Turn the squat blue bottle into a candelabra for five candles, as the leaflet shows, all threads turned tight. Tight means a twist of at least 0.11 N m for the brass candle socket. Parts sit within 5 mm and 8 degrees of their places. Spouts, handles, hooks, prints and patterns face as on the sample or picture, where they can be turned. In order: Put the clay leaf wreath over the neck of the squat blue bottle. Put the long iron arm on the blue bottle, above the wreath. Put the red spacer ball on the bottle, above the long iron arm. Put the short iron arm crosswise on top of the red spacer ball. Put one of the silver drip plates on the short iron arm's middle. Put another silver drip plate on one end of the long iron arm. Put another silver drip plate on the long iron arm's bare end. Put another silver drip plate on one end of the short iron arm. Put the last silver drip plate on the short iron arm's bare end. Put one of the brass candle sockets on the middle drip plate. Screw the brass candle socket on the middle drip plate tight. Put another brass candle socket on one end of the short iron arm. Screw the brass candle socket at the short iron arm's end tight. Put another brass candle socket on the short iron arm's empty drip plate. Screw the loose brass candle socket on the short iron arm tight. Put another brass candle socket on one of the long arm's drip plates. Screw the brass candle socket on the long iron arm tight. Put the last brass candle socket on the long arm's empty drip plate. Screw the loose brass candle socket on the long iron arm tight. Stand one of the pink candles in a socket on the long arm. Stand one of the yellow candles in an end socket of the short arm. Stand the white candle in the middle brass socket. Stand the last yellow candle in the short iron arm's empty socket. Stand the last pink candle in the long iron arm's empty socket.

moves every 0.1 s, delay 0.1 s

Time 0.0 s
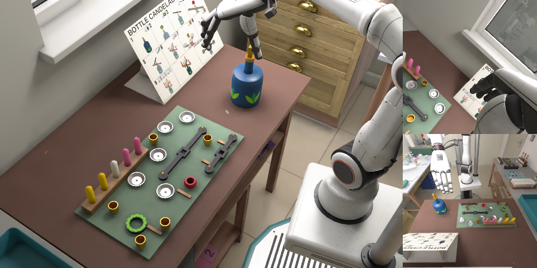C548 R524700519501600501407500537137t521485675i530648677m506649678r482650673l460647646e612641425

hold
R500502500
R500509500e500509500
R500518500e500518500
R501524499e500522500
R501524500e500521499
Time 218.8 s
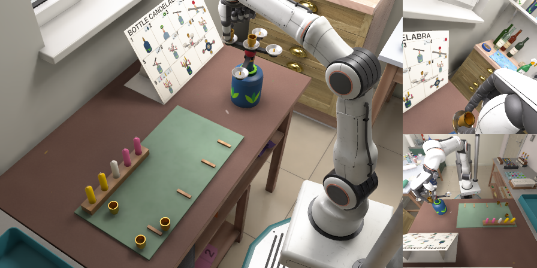C548 R525715561500600500529500596018t519538677i525591678m509563600r486559589l469558580e589668452

Rt488510500i510491500
Rt499511500i502490499
Rt508513499i494487497
Rt512515498i492485495
Rt514510499i494490496
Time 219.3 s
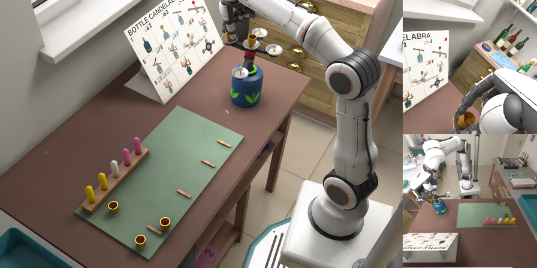C548 R525715561500600500529500596001t503549677i540579678m509563600r486559589l469558580e589668452

hold
Rt514510498i494490496
Rt514511497i493490495
Rt515512496i493489495
Rt515514496i493488495
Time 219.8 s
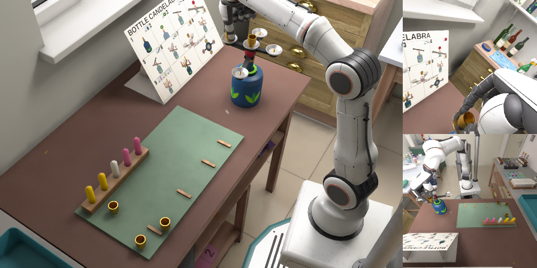C548 R525715561500600500529500596005t509546677i534582679m509563600r486559589l469558580e589668452

Rt514515495i494487495
Rt513517495i495486495
hold
Rt503500500i498502500
Rt501497499i499505500
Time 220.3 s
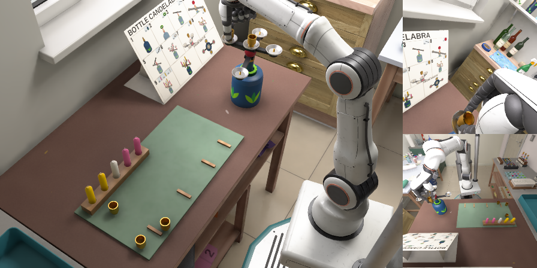C548 R525715561500600500529500596011t521542677i523585678m509563600r486559589l469558580e589668452

Rt500496499i500505500
Rt495498500i505503500
Rt487502500i511499500
Rt483507500i516494500
Rt485509500i514491500
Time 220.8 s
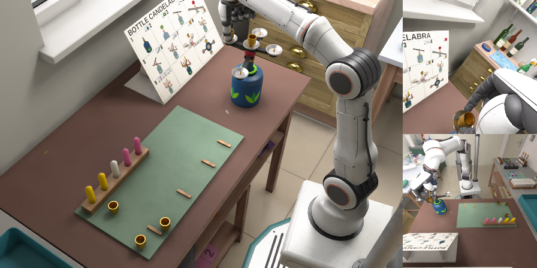C548 R525715561500600500529500596017t515539677i528590679m509563600r486559589l469558580e589668452

Rt495510500i506491499
Rt505513499i497488497
Rt512515498i492485495
Rt514510499i493489497
Rt514509499
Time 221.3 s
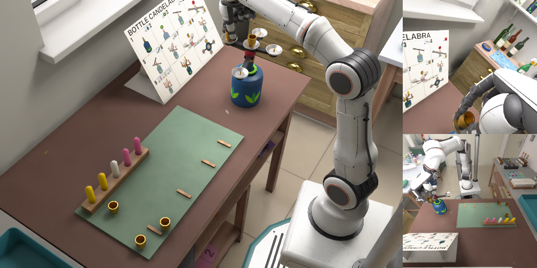C548 R525715561500600500529500596000t504550677i538578677m509563600r486559589l469558580e589668452

Rt514510498i494490496
Rt514511497i494490495
Rt514512497i493490495
Rt514514496i493489495
Rt514515496i493488495
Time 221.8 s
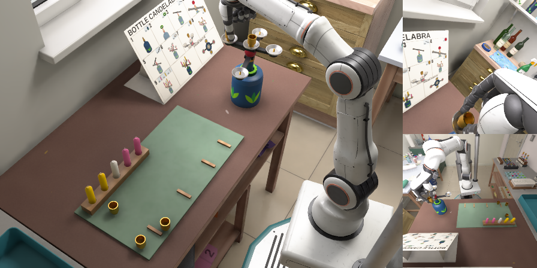C548 R525715561500600500529500596007t510545677i533582678m509563600r486559589l469558580e589668452

Rt513516495i495487495
Rt512517495i497486495
Rt504500499i497501500
Rt502498499i498504500
Rt501496499i499505500
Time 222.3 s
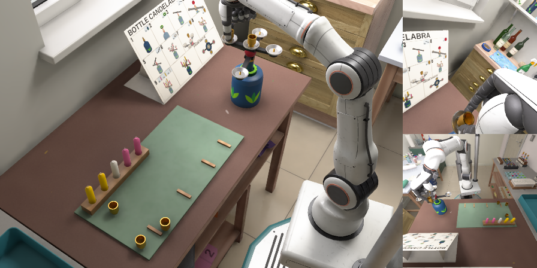C548 R525715561500600500529500596012t520541677i523586678m509563600r486559589l469558580e589668452

Rt498497500i503503500
Rt490500500i509500500
Rt484505500i515496500
Rt483509500i515492500
Rt491510500i509491499
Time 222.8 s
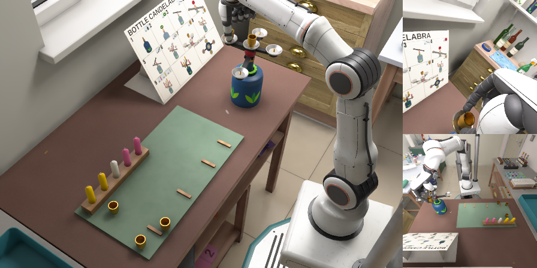C548 R525715561500600500529500596015t511540677i532589679m509563600r486559589l469558580e589668452

Rt501512499i500489498
Rt510514498i494486496
Rt512515498i492486496
Rt514509500i494490497
Rt514509499i494491496
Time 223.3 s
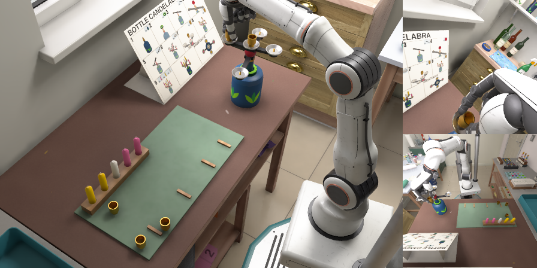C548 R525715561500600500529500596000t504550677i538578678m509563600r486559589l469558580e589668452

Rt514510498i494491496
Rt514511497i493490495
Rt514513496i493489495
Rt515514496i494488495
Rt514516495i494487495
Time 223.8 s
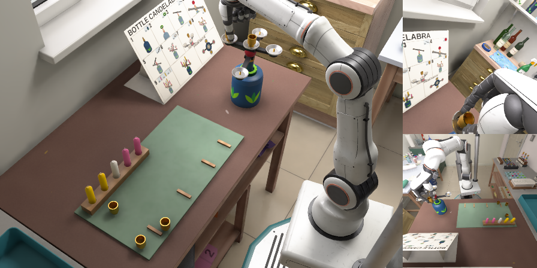C548 R525715561500600500529500596008t511544677i531583679m509563600r486559589l469558580e589668452

Rt513517495
Ri498485495
Rt503499499i498503500
Rt501497499i498505500
Rt499497500i500505500
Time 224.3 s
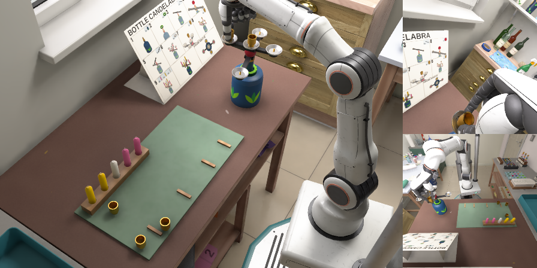C548 R525715561500600500529500596013t521541677i523586679m509563600r486559589l469558580e589668452

Rt493499500i506502500
Rt486503500i513498500
Rt483508500i516493500
Rt487509500i512491500
Rt497510500i504490499
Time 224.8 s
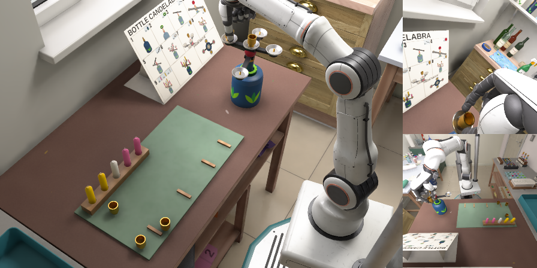C548 R525715561500600500529500596013t507542677i535588679m509563600r486559589l469558580e589668452

Rt507513499i496487497
Rt512515498i492485495
Rt514510499i494490497
Rt514509499
Rt514509498i494490496
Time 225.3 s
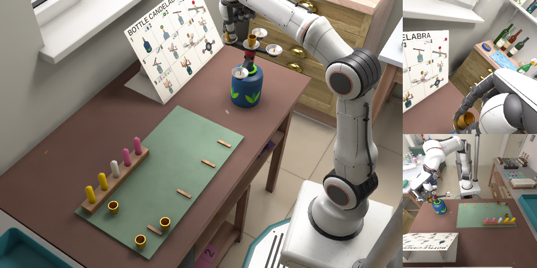C548 R525715561500600500529500596000t504550677i537579678m509563600r486559589l469558580e589668452

Rt514511497i493490495
Rt515512496i493490494
R500500499t515514496i493489495
Rt515515495i494488495
Ri494486495
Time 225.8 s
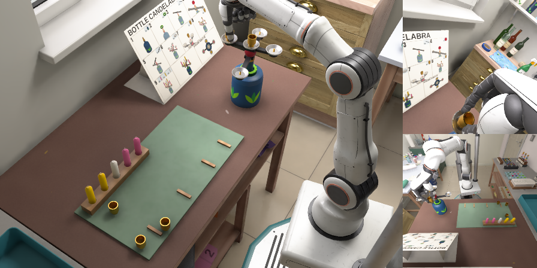C548 R525715561500600500529500596008t512544677i530584678m509563600r486559589l469558580e589668452

Rt512517495
Rt504500500i497502500
Rt501498499i499504500
Rt499497499i500505500
Rt496498500i504503500
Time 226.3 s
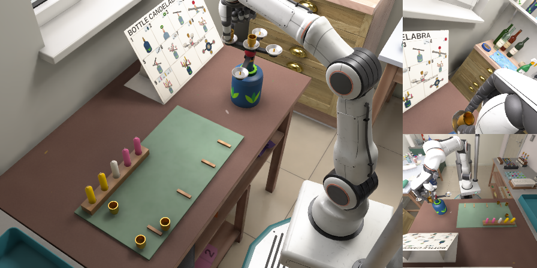C548 R525715561500600500529500596014t521540677i522588678m509563600r486559589l469558580e589668452

Rt489501500i511500500
Rt484506500i516495500
Rt484509500i515491500
Rt492510500i507491500
Rt503512499i498489498
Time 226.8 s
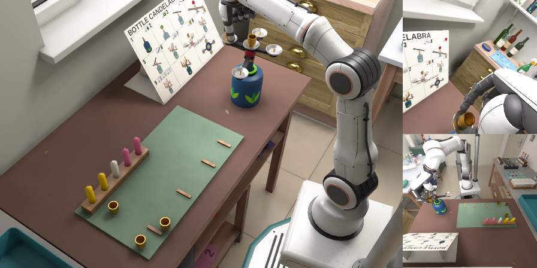C548 R525715561500600500529500596010t505544677i539586679m509563600r486559589l469558580e589668452

Rt511515499i493485496
Rt512515498i492486495
Rt514509499i494490496
Ri494490496
Rt515510498i494490496
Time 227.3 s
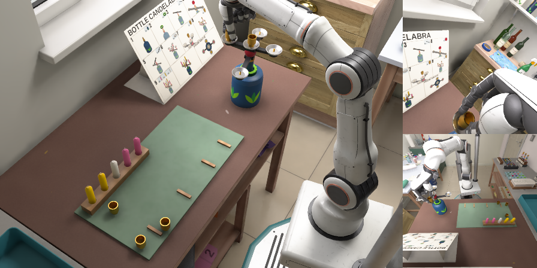C548 R525715561500600500529500596000t504550677i537579678m509563600r486559589l469558580e589668452

Rt515512497i493490495
Rt515513496i493489495
Rt515515495i493488494
Rt513516495i494486495
Rt512517495i496486495
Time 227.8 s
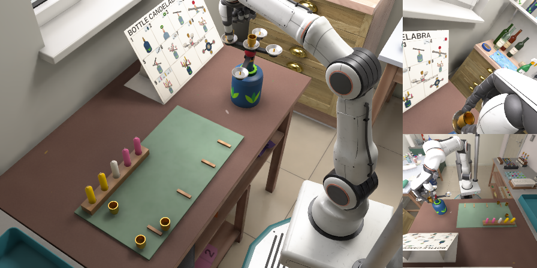C548 R525715561500600500529500596010t515543678i529585679m509563600r486559589l469558580e589668452

hold
Rt501498499i498503500
Rt499496499i499506500
Rt498496499i502505500
Rt492499500i508502500
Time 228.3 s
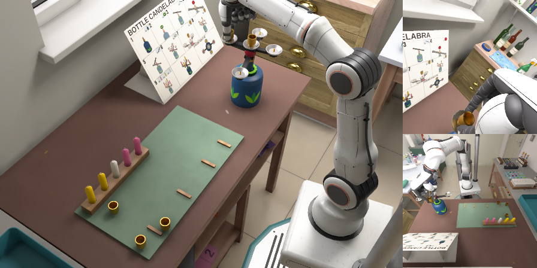C548 R525715561500600500529500596015t521540677i522588678m509563600r486559589l469558580e589668452

Rt485504500i514497500
Rt483509500i516492500
Rt488510500i510491500
Rt499511500i502490499
Rt508513499i494487497
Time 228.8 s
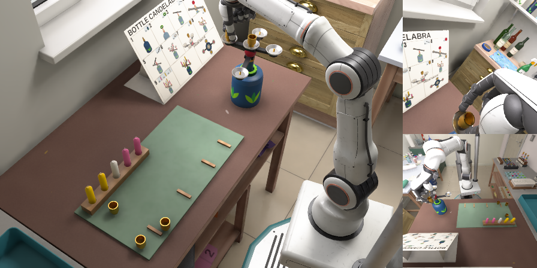C548 R525715561500600500529500596007t502546677i540584679m509563600r486559589l469558580e589668452

Rt512515498i492485495
Rt514510499i494490496
Rt514509499
Rt515510498i495490496
Rt515511497i494490495
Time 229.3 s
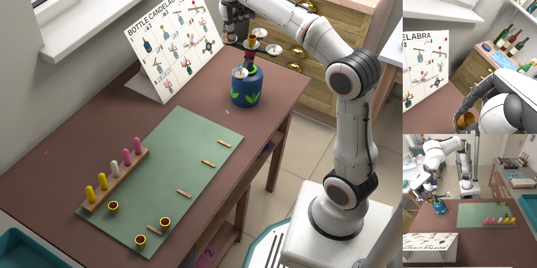C548 R525715561500600500529500596002t506548677i537579678m509563600r486559589l469558580e589668452

Rt515512496i492490495
Rt515514496i492489495
Rt514515495i494487495
Rt512517495i495486495
Rt510518495
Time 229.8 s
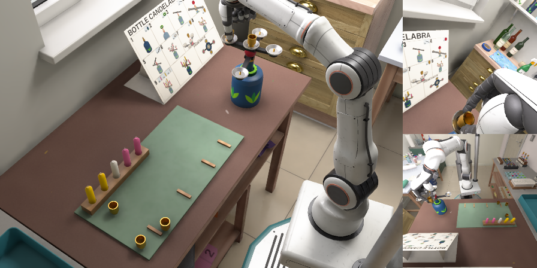C548 R525715561500600500529500596010t516543677i527585678m509563600r486559589l469558580e589668452

Rt503500500i497502500
Rt501497499i499505500
Rt500496499i501505500
Rt495498500i505503500
Rt488502500i512499500
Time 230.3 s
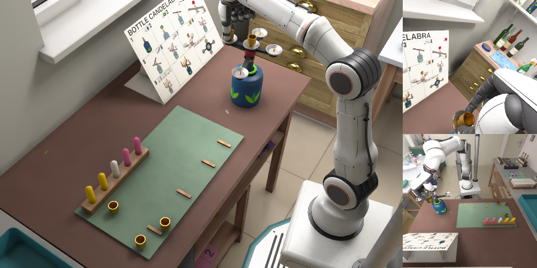C548 R525715561500600500529500596016t521539677i522589678m509563600r486559589l469558580e589668452

Rt483507500i516494500
Rt485509500i514491500
Rt494510500i505491499
Rt505513499i497488497
Rt512515498i492485496
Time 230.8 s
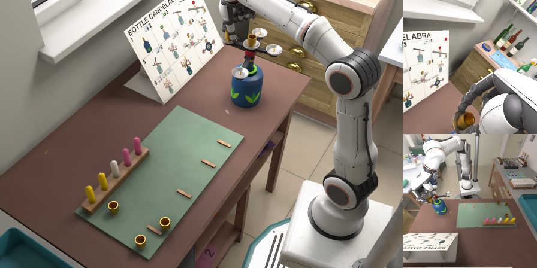C548 R525715561500600500529500596004t501547677i541582678m509563600r486559589l469558580e589668452

Rt515510499i494489497
Ri494491497
Rt514510499
Rt514511497i494490495
Rt514512496i493490495
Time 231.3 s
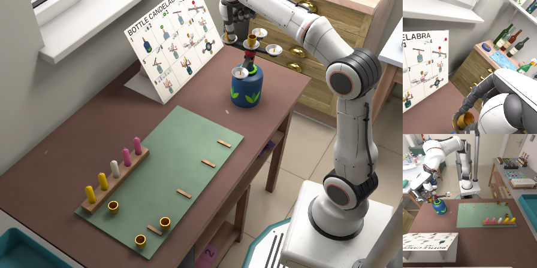C548 R525715561500600500529500596003t507547678i536580679m509563600r486559589l469558580e589668452

Rt515513496i493489495
Rt515514496i493488495
Rt514516495i494487495
Rt513517495
Rt506500500i497502500
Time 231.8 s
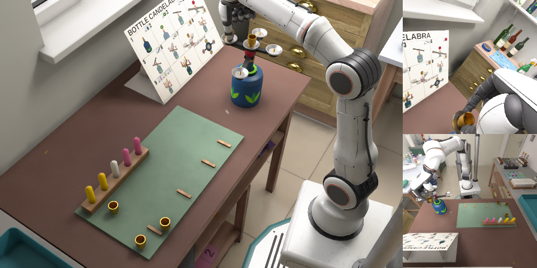C548 R525715561500600500529500596010t515542677i525585678m509563600r486559589l469558580e589668452

Rt505498500i499504500
Rt503496500i499506500
Rt498497500i502504500
Rt491500500i509501500
Rt484505500i515495500
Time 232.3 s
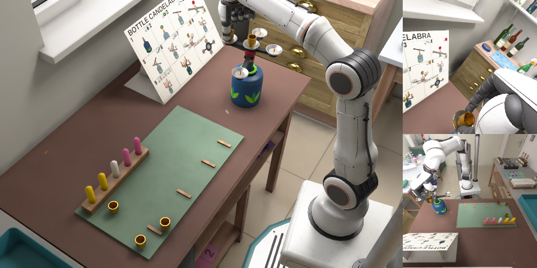C548 R525715561500600500529500596017t520539677i523591678m509563600r486559589l469558580e589668452

Rt484509500i516491500
Rt490510499i509491499
Rt501512499i500489498
Rt509514498i493486496
Rt512515498i492485496
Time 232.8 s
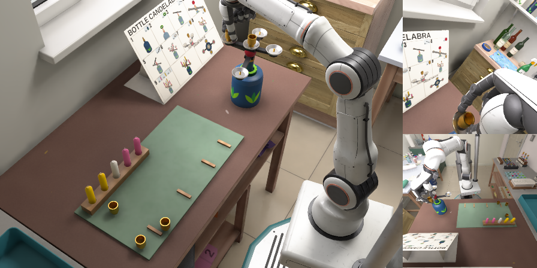C548 R525715561500600500529500596002t502549677i540580678m509563600r486559589l469558580e589668452

Rt514510499i494490497
Rt514509499i494491496
Rt515510498
Rt516511497i493491495
Rt517511497i493490495
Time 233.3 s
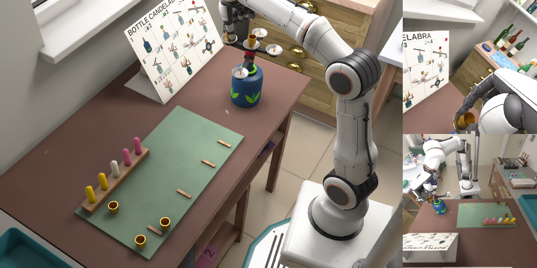C548 R525715561500600500529500596002t505548677i536579678m509563600r486559589l469558580e589668452

Rt518512496i493489495
Rt517514496i493488495
Rt515514496
Rt514516496i496486495
Rt508512497i499489497
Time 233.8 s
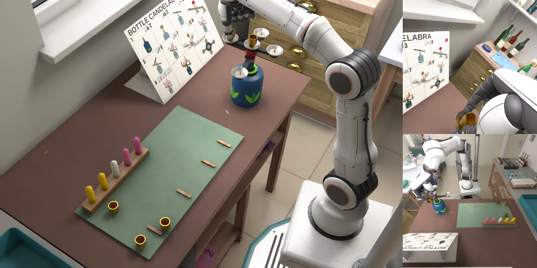C548 R525715561500600501528500596009t515544677i525585678m509563600r486559589l469558580e589668452

Rt500500499i499500499
Rt497491501i499508501
hold
hold
hold
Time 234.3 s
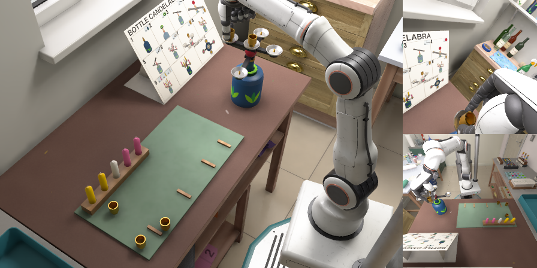C548 R525715561500600500529500596016t522540677i522591678m509563600r486559589l469558580e589668452

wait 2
Rt500501500i500501500m500499502r500500501l500500501
Ri499502499m499498505r500498504l500500502
Rm499499505r500498504
R501497499t500498500i499503500r500500503l500499502
R501491499t500497499i500504500m500500501r500500502
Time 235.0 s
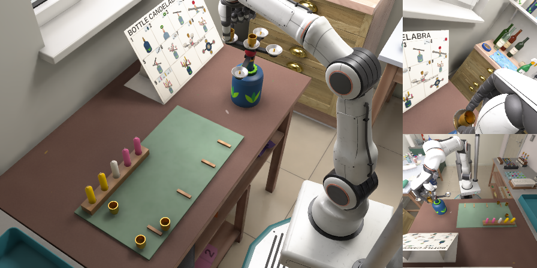C548 R525715561500600500529500596017t521539677i521593678m509562605r486557592l469558582e589668452

R499483498
R496478493500499500500t500498500l501499501
R489480483
R480489468500498500500l501499501
R473501457499497500500
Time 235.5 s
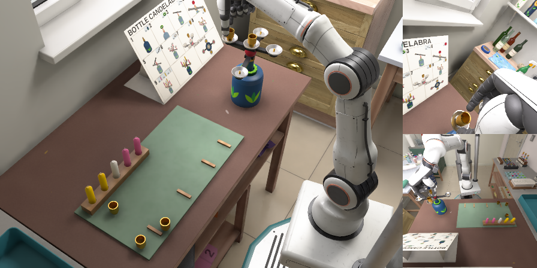C548 R523707557499600500528500596022t521536677i522597678m509562606r486557594l470556584e588668452

R472508454499496500500
R472512454500496500500
R472514456500497500500
R472516456499497500500
R472517456498497500500
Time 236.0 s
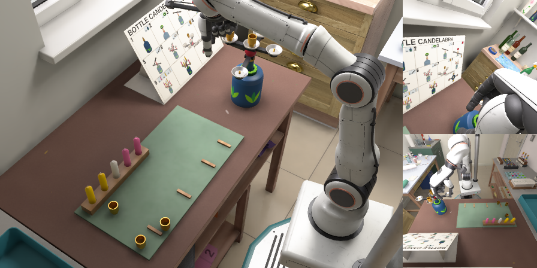C548 R507711534500600501522499597023t521535677i522597678m509562606r486557594l470555584e590667444

R473518456499497500500
R472518456499496500500
R473519457499496500500
R473519457498497500500
R473520457498497501500
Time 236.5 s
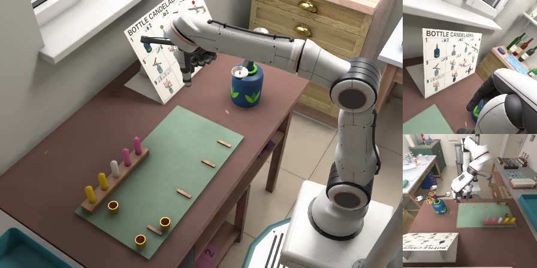C548 R491721510501600501516499599023t521535677i522597678m509562606r486557594l470555584e587667441

R473520457499496501500
R473520458499496500500
R473520458499497500500
R474521458499497501500
R474521458499496501500
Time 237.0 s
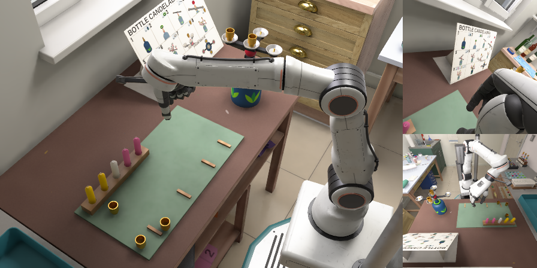C548 R476733486501600501511499599023t521535677i522597678m509562606r486557594l470555584e579669438

R473521459499496501500
R474521459499497501500
R473522458499497501500
R474521459499497500500
R474521459499496500500
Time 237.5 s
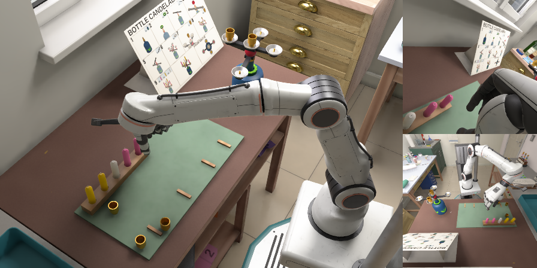C548 R460745463500600501505499600023t521535677i522597678m509562606r486557594l470555584e567674433

R474522459499496501500
R474523460499497501500
R474523461498497501500
R477521464498497501500
R482517471499497501500
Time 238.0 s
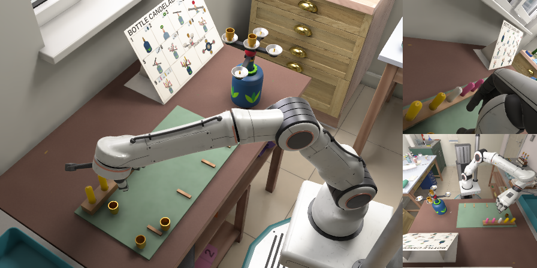C548 R445758440501600500499500600023t521535677i522597678m509562606r486557594l470555584e551684424

R486514478
R491510486499498501500
R495506493
R498501497
hold
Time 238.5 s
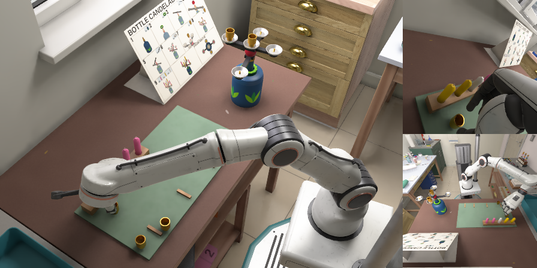C548 R438765429501600500495500600023t521535677i522597678m509562606r486557594l470555584e544691419

hold
hold
R501499501
hold
R501499502
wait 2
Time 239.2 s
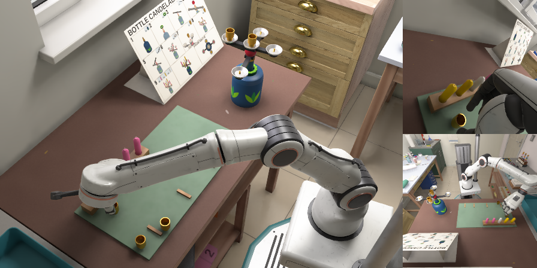C548 R437765429501600500495500600023t521535677i522597678m509562606r486557594l470555584e544691420

hold
R501506503
R500513504
R500517503
R501516501500500501500
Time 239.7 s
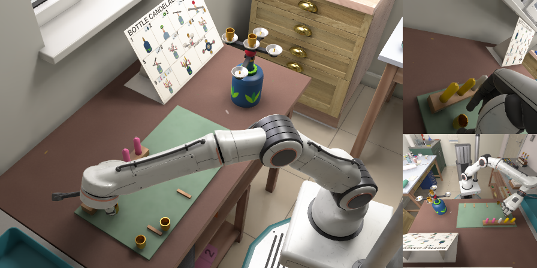C548 R437769430501600500495500600023t521535677i522597678m509562606r486557594l470555584e544691420

R501511501
R501506501
hold
R501500500
hold
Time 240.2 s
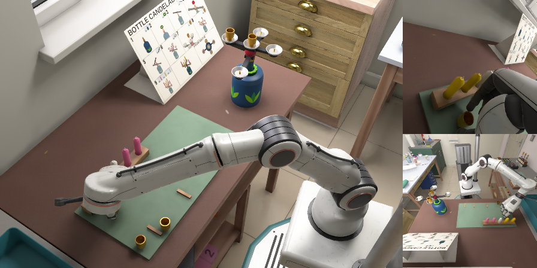C548 R437774430500600500495500600023t521535677i522597678m509562606r486557594l470555584e543692420

Rt500506500i499496500
hold
Rt500506500i500496500
Rt500505500i500495500
Rt500505500
R501499501t500505500i500495500
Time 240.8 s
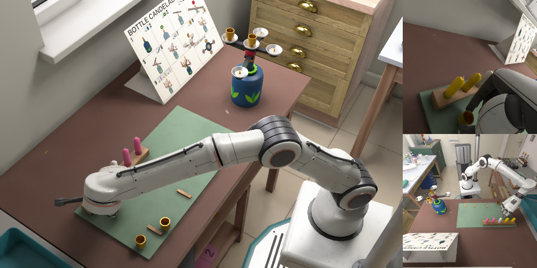C548 R437774430500600500495500600012t521543677i522591678m509562605r486557594l470555584e543692420

Rt500502499i500499499
Rt500507498i501493498m500500498r500501498l500500499
Rt501512496i502488496m500499495r500500496l501500496
Rt501515495i502485496m500500495r500500496
Rt501515496m500500495r500500496l501501496
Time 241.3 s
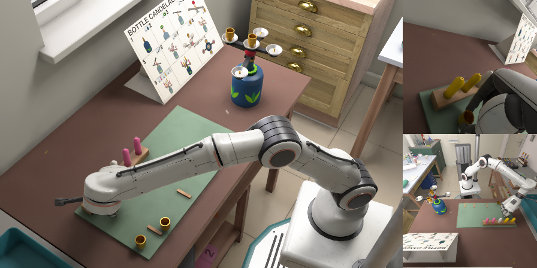C548 R437774430500600500495500600009t521545676i522589678m509561602r486557591l470556582e543692420

Rm500500495r500500496l501501496
Rr500500496
Rm500500496r499501496l500501497
Rm500500496r499501496l500501497
R501495500
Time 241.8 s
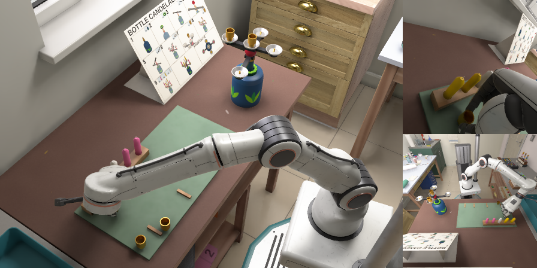C548 R437774430500600500495500600009t521545676i522589678m509562595r486557585l470557576e543692420

R501489500m500500496r500501496l500501497
R503481502
R505474505500501500500m500501497r500502498l500501498
R513470512500502500500
R524471521500502500500m500502498r499502499l500501499
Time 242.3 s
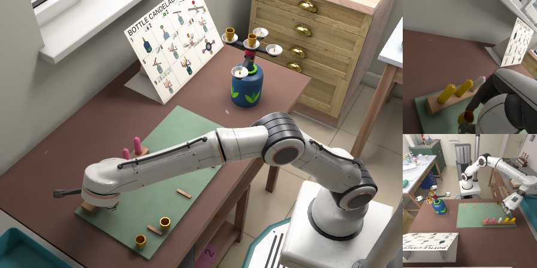C548 R438766431500600500496500600009t521546676i522589678m509562590r486559581l469559573e545690420

R532472530500503500500
R534475532500504499500
R535476533500504499500
R536477533500504499500
R536478533501504499500
